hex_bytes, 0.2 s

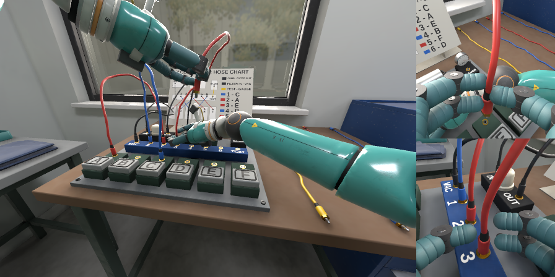R -113 178 440, -81 31 49, 49 -9 87, 15, tips 0 -17 130, 12 15 130, -12 16 130. L -15 -2 299, 70 44 56, 62 3 -78, 2, tips 0 12 129, 12 -6 133, -12 -9 130. Base. Head 0 23. Camera 251, 0 39 92, 100 0 0

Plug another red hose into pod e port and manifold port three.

800800800800800800CFE8008087F5800800800800800800800800800800800800FFF800800800800800800800800800800800800800800
